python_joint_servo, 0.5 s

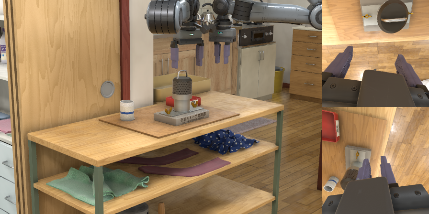R joints -12 23 -52 126 21 -101 89, 215 -81 228, 0 0 -100, -82 -58 0, 24. L joints -28 23 -37 133 -5 -97 48, 170 109 236, 0 0 -100, 0 -100 0, 94. Torso joints 681. Base. Camera -1432 1170 547, 83 -50 -24, -51 -86 0
right.servo_j([-0.214, 0.407, -0.908, 2.192, 0.371, -1.754, 1.559])
right.gripper.move(0.024)
left.servo_j([-0.497, 0.406, -0.651, 2.326, -0.094, -1.695, 0.845])
left.gripper.move(0.094)
torso.move(0.681)
base.move(0.000, 0.000, 0.000)

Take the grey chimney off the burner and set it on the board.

right.servo_j([-0.215, 0.406, -0.907, 2.193, 0.372, -1.754, 1.558])
left.servo_j([-0.496, 0.408, -0.652, 2.326, -0.095, -1.695, 0.848])
base.move(0.079, -0.039, 0.198)
